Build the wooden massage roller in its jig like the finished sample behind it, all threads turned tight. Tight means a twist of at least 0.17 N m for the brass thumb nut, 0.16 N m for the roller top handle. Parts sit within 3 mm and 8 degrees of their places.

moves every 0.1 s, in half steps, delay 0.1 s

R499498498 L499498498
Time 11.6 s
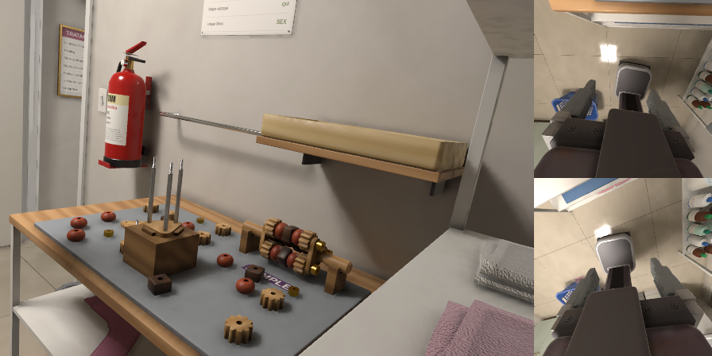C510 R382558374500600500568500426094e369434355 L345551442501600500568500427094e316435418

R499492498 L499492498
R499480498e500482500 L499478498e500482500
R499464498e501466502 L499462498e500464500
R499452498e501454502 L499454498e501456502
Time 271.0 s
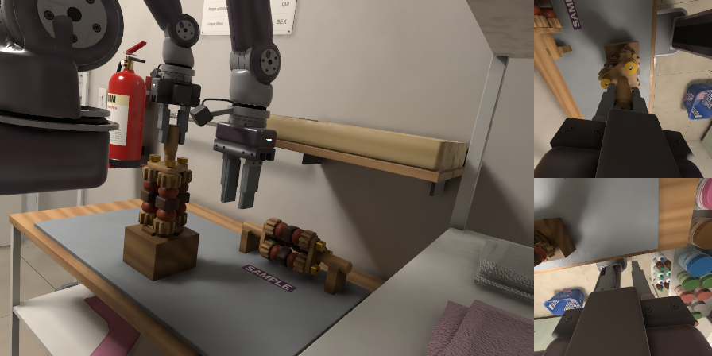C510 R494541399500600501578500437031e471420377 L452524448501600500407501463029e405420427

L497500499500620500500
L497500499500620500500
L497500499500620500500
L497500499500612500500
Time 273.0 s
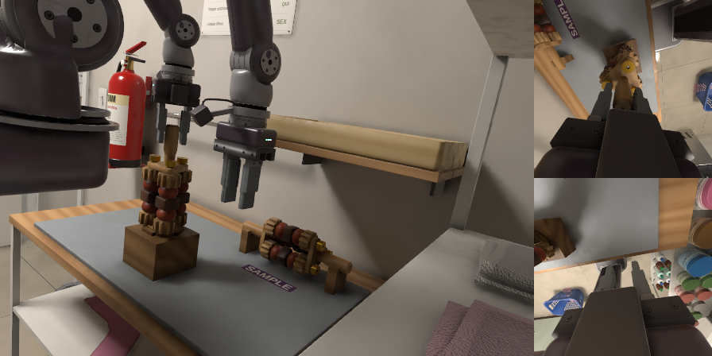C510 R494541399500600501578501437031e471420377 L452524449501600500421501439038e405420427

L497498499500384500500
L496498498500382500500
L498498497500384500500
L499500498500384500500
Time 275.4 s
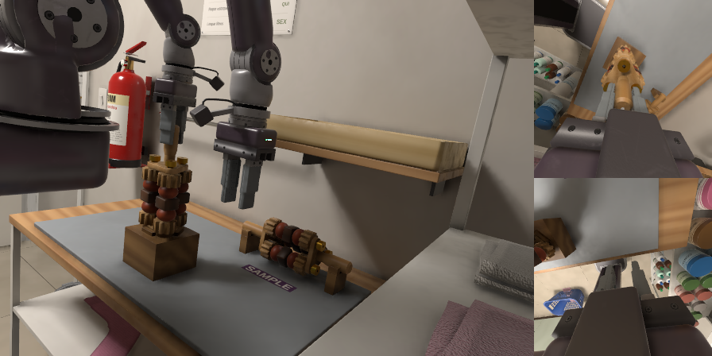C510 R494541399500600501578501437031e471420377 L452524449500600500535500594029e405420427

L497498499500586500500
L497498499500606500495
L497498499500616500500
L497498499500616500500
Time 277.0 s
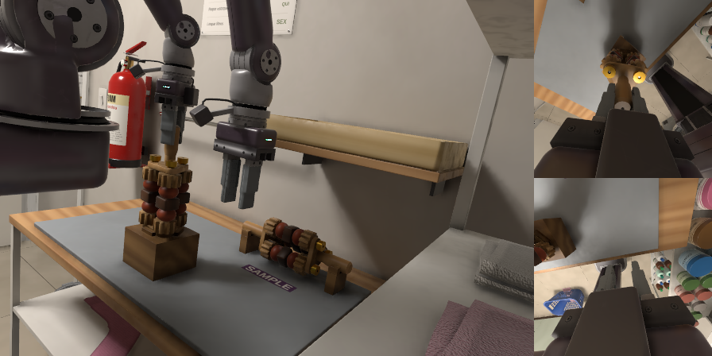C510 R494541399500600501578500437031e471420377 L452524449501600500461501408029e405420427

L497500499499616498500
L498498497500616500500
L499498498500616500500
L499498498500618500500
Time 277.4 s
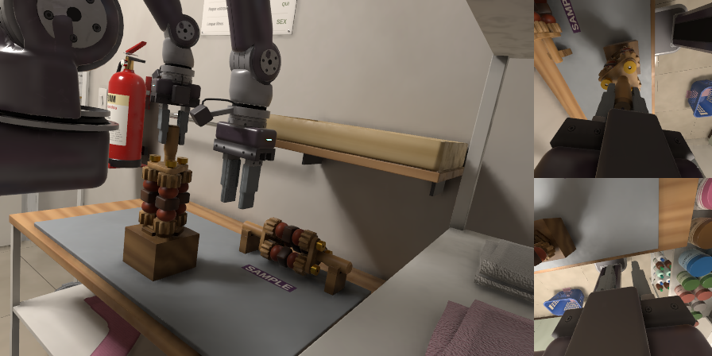C510 R494541399500600501578500437031e471420377 L452524449501600500405501467029e405420427

L498500497500618500500
L498498497500616500500
L496500498500618500500
L497500499500610500500
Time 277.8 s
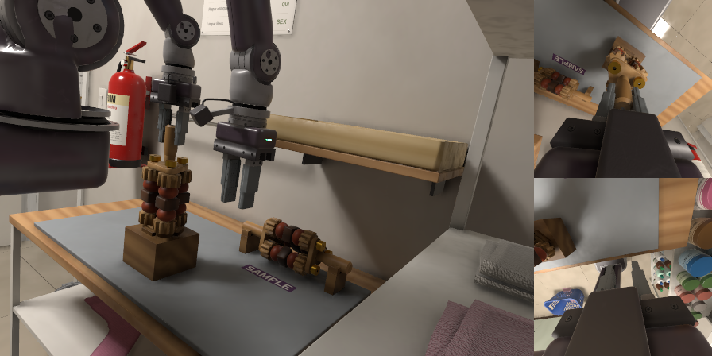C510 R494541399500600501578500437031e471420377 L452524449501600500413500549029e405420427

L497498499500570500500
L499498498500528500500
hold
hold
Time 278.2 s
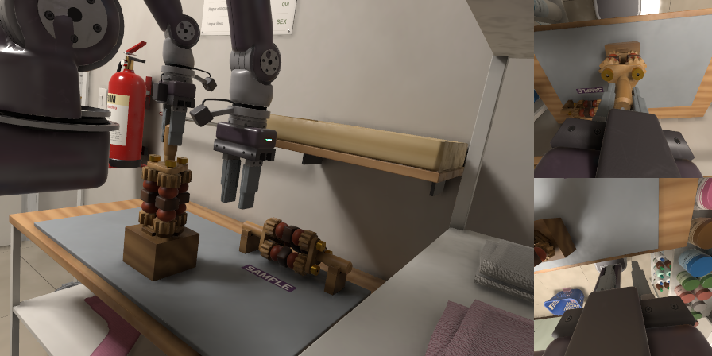C510 R494541399500600501578501437031e471420377 L452524449501600500441500580029e405420427

L497498499500494500510
L497498499500484500509
L499498498500464500500
L499500498500440500500
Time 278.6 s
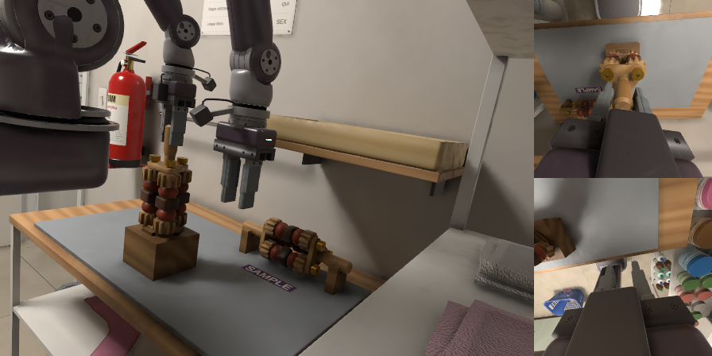C510 R494541399500600501578501437031e471420377 L452524449500600500434500575038e405420427

L497500499500414500500
L497498499502394499500
L496498498502386499500
L496498498500384500500
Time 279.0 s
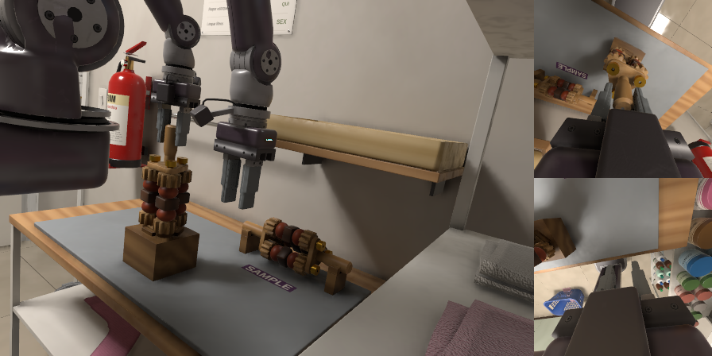C510 R494541399500600501578501437031e471420377 L452524449501600500402501521038e405420427

L497498499500382500500
L499498498500382500500
L499498498500384500500
L497498499500384500500
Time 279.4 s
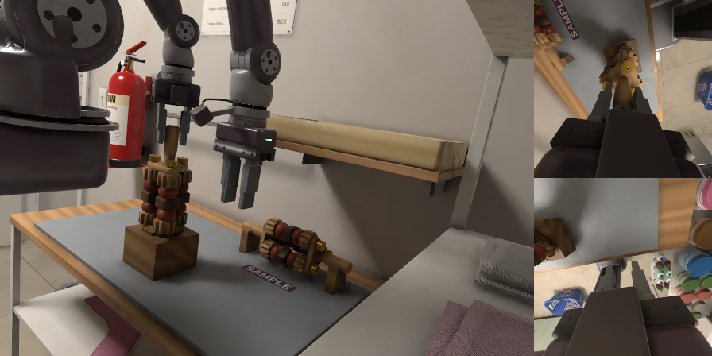C510 R494541399500600501578501437031e471420377 L452524448501600500419501441038e405420427

L497498499500382500500
L496500498500382500500
L496500498500384500500
L497498499500384500500
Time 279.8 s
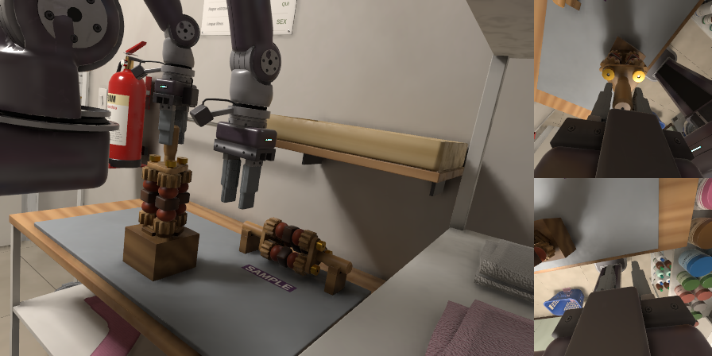C510 R494541399500600501578501437031e471420377 L452524449501600500491500400038e405420427

L499498498500384500500
L499498498500384500500
L497498499500384500500
L497498499500382500500
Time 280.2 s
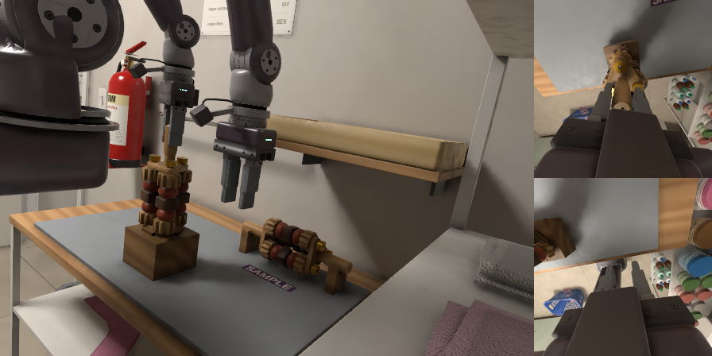C510 R494541399500600501578501437031e471420377 L452524449501600500568500426038e405420427

L496498498500382500500
L496498498500384500500
L497498499502384499500
L499498498502382499500
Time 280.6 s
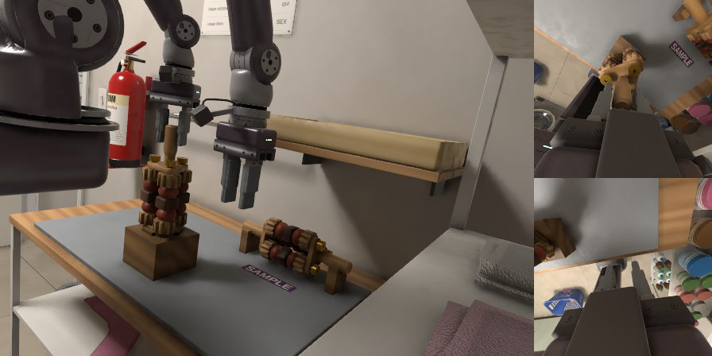C510 R494541399500600501578501437031e471420377 L452524449501600500600499501038e405420427

L499498498500382500500
L497498499500384500500
L497500499500384500500
L496500498502390499500
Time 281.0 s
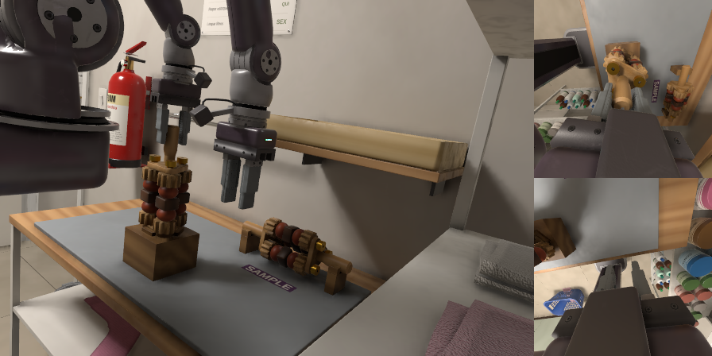C510 R494541399500600501578501437031e471420377 L452524449500600500565500576038e405420427

L496498498502430499500
L497498499500474500500
hold
hold
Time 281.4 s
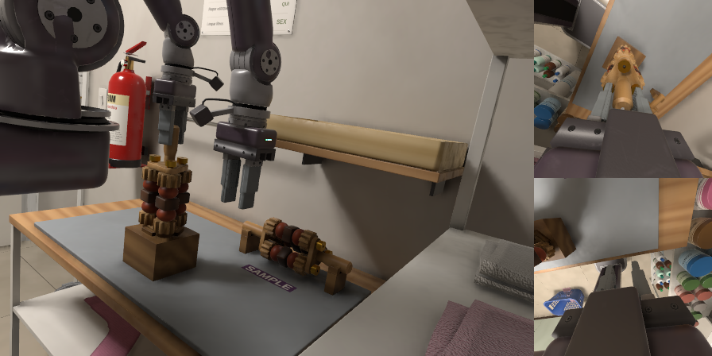C510 R494541399500600501578501437031e471420377 L452524449500600500528500596038e405420427

L499498498500506500487
L498498497500516500500
L498498497502536499500
L497498499499558498500
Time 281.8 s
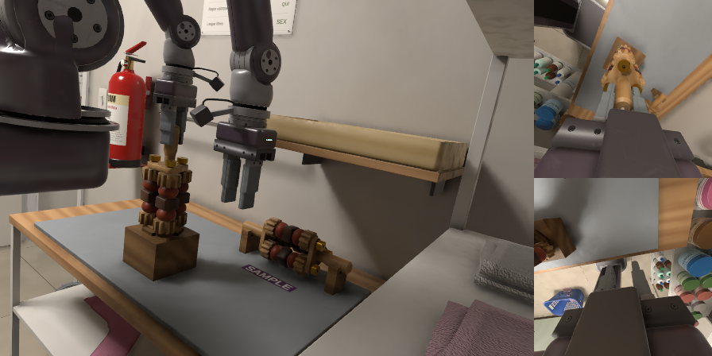C510 R494541399500600501578501437031e471420377 L452524448500600500536500593029e405420427

L497498499499586498500
L497498499500606500495
L499498498500614500500
L497498499500616500500
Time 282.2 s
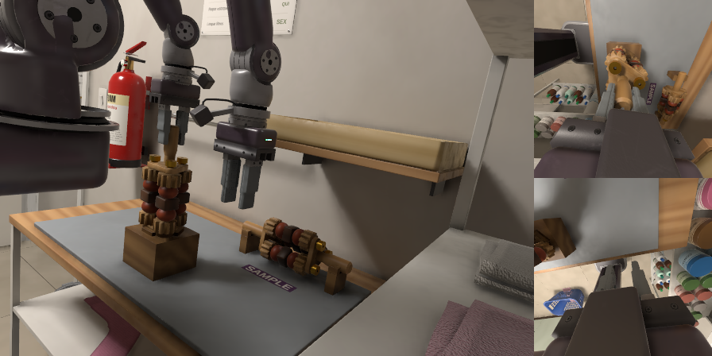C510 R494541399500600501578501437031e471420377 L452524448501600500585499553029e405420427

L497498499500618500500
L497498499500618500500
L499498498500618500500
L499498498500616500500
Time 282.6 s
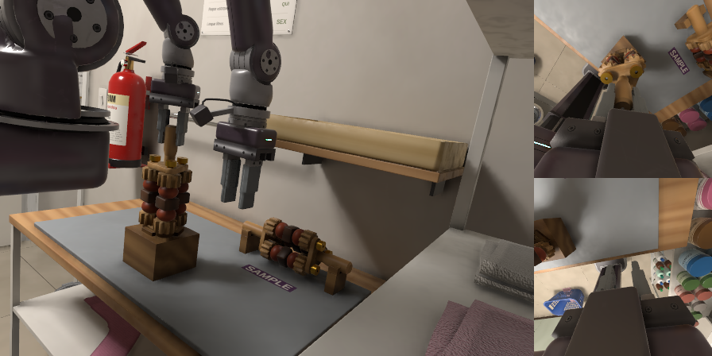C510 R494541399500600501578501437031e471420377 L452524448501600500596499472029e405420427

L500498500500616500500
L498498501500616500500
L497498499500618500500
L499498498500618500500
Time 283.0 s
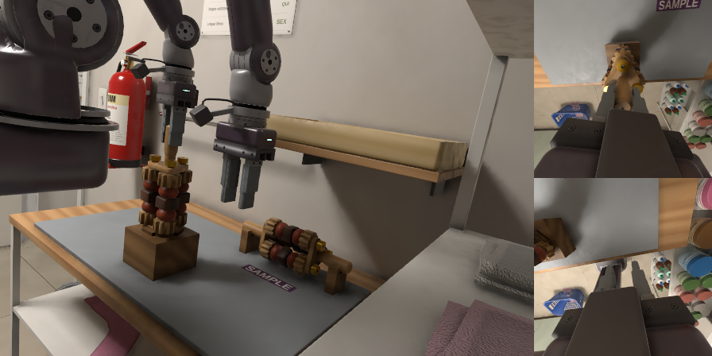C510 R494541399500600501578501437031e471420377 L452525449501600500543500410029e405420427

L499498498500618500500
L499498498500618500500
L497498499499618498500
L497498499499616498500
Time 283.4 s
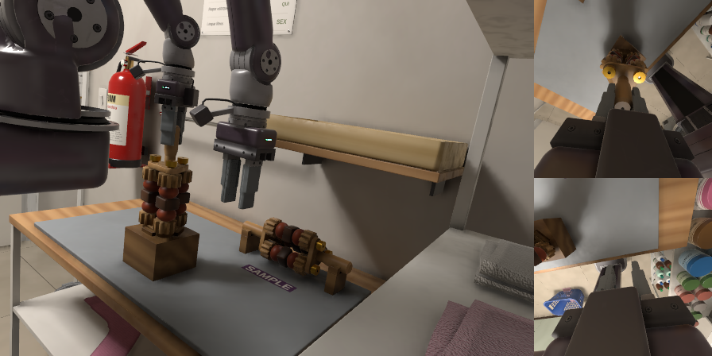C510 R494541399500600501578500437031e471420377 L452525449501600500461500408029e405420427

L499498498500616500500
L499498498500618500500
L498498497500618500500
L498498497500616500500
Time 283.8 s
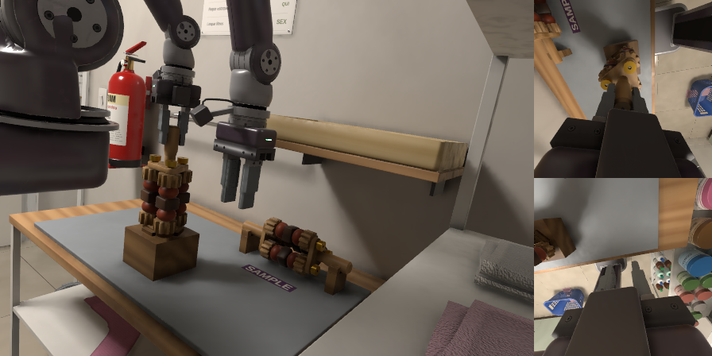C510 R494541399500600501578501437031e471420377 L452525449501600500405500467029e405420427

L498498497500618500500
L497498499499618498500
L497498499499616498500
L499498498500608500500
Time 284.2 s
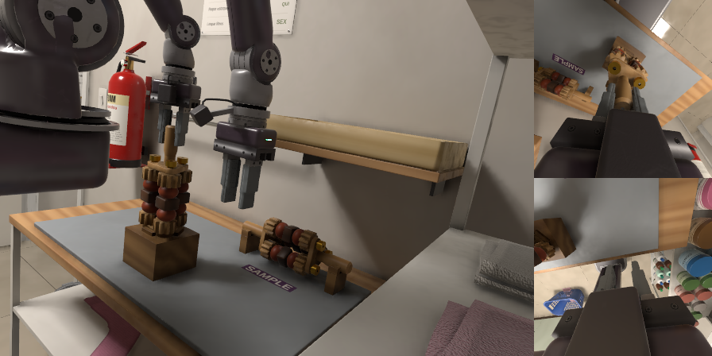C510 R494541399500600501578501437031e471420377 L452525449501600500413501549029e405420427

L498498497500570500500
L498498497500528500500
hold
hold
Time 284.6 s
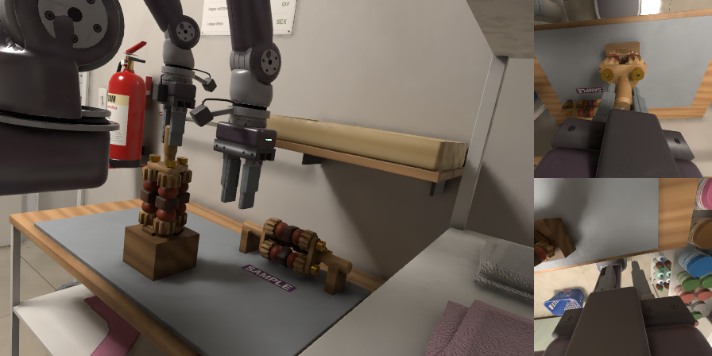C510 R494541399500600501578500437031e471420377 L452525449501600500440500580029e405420427

L497498499500494500510
L497498499500486500509
L497498499500464500500
L499498498500440500500
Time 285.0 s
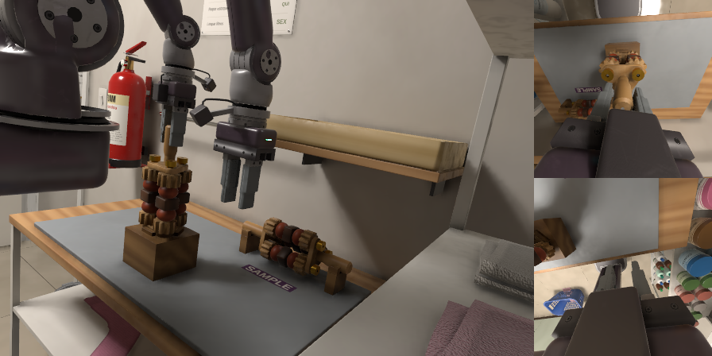C510 R494541399500600501578501437031e471420377 L452525449500600500434500576038e405420427

L499500498500414500500
L497500499500396500500
L497498499500386500500
L496498498502384499500
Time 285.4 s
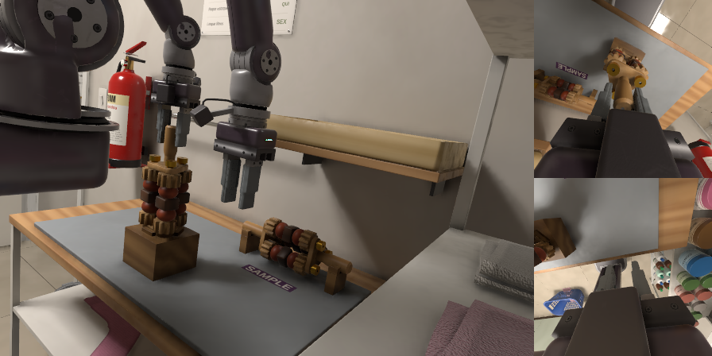C510 R494541399500600501578501437031e471420377 L452525449500600500402500521038e406420428

L496498498502384499500
L497498499500384500500
L497498499500382500500
L499498498500382500500
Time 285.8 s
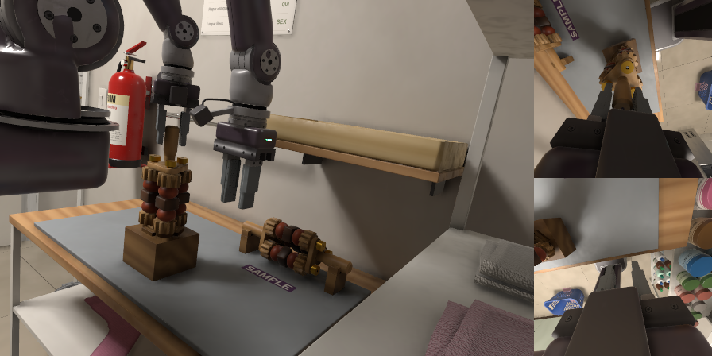C510 R494541399500600501578501437031e471420377 L452525449501600500419501441038e405420427

L499498498500384500500
L497498499500384500500
L497500499500384500500
L496498498500384500500
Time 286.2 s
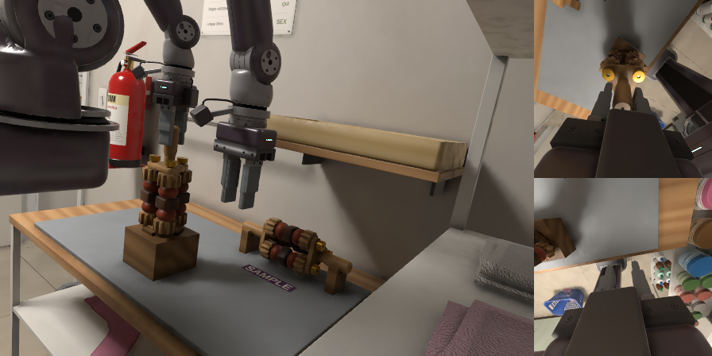C510 R494541399500600501578501437031e471420377 L452525449501600500490500400038e405420427

L496498498500382500500
L497498499500384500500
L499500498500384500500
L499498498500384500500
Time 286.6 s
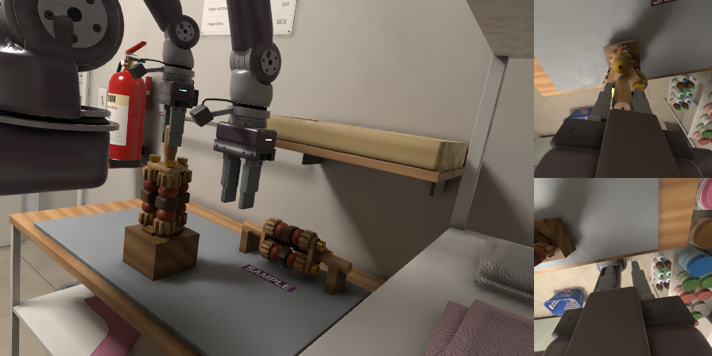C510 R494541399500600501578501437031e471420377 L452525449501600500568500426038e405420427

L497498499500384500500
L497498499502384499500
L496498498502384499500
L496498498500384500500
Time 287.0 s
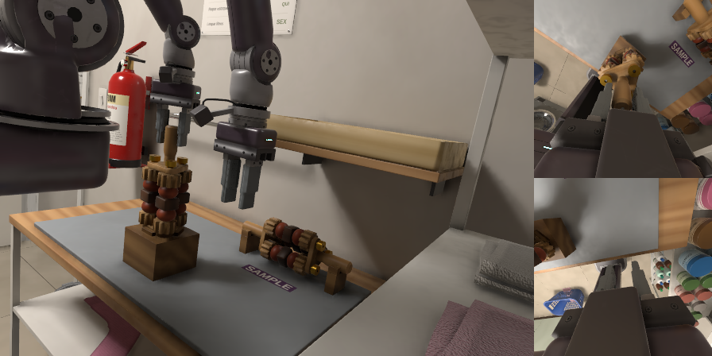C510 R494541399500600501578501437031e471420377 L452525449501600501600499501038e405420427

L497498499500382500500
L500498500500384500500
L499498498502384499500
L497500499502392499500
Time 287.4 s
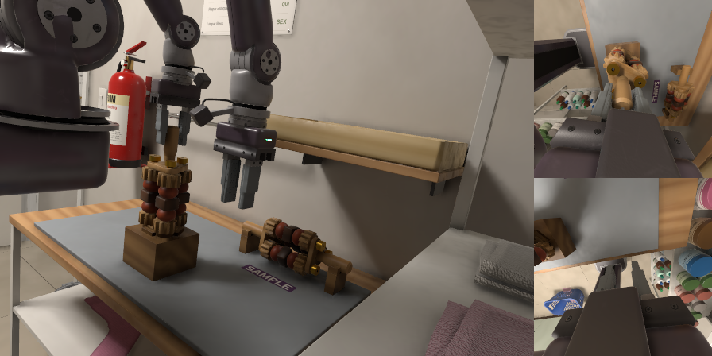C510 R494541399500600501578501437031e471420377 L452525449500600500566500575038e405420427

L496500498500430500500
L496498498500472500500
hold
hold
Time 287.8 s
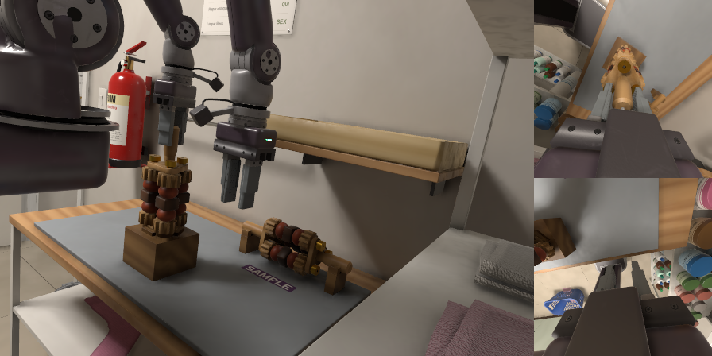C510 R494541399500600501578501437031e471420377 L452525449501600500529500596038e405420427

L497498499500506500487
L497498499500516500500
L499498498500536500500
L499498498500560500500
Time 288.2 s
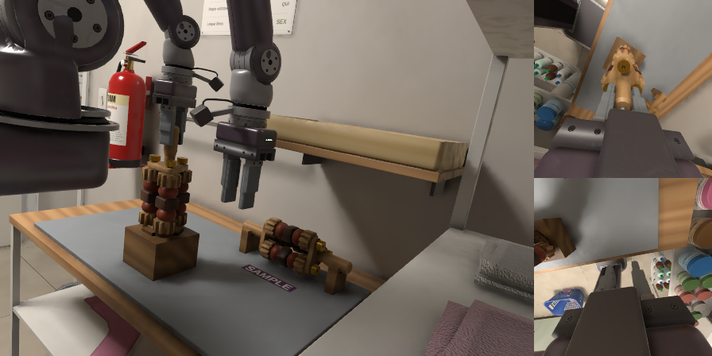C510 R494541399500600501578501437031e471420377 L452525449500600500537500593029e405420427

L497500499499586498500
L497500499499606498495
L499500498500614500500
L499500498500616500500
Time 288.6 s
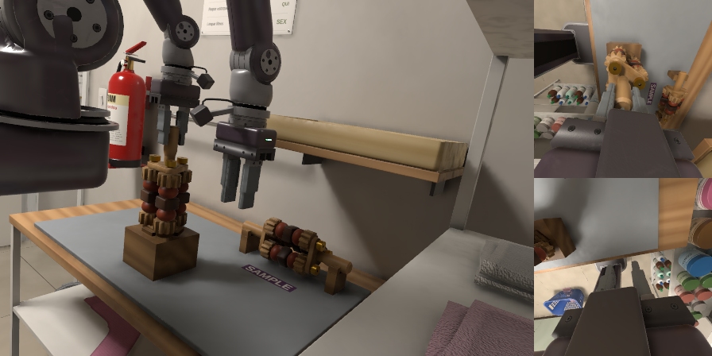C510 R494541399500600501578501437031e471420377 L452525449501600500585499552029e405420427

L497500499500618500500
L497500499499616498500
L499500498500616500500
L499500498500616500500
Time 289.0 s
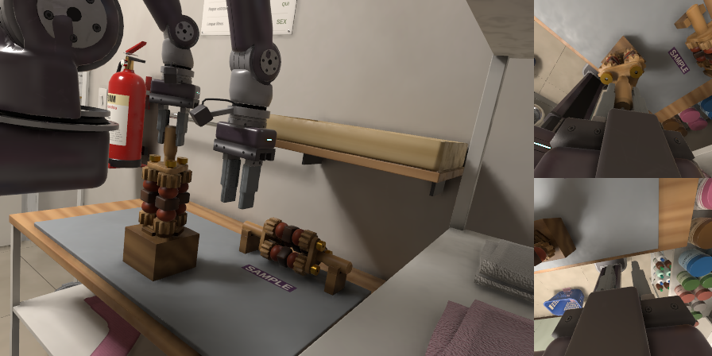C510 R494541399500600501578501437031e471420377 L451525449501600500596499472029e405420427

L499500498500618500500
L499500498500618500500
L499500498500616500500
L499500498500616500500
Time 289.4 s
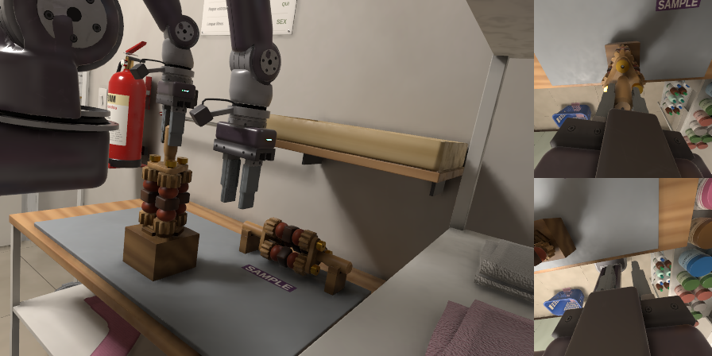C510 R494541399500600501578500437031e471420377 L452525448501600500542500409029e405420427

L499500498500618500500
L499500498500618500500
L499500498500616500500
L499500498500616500500
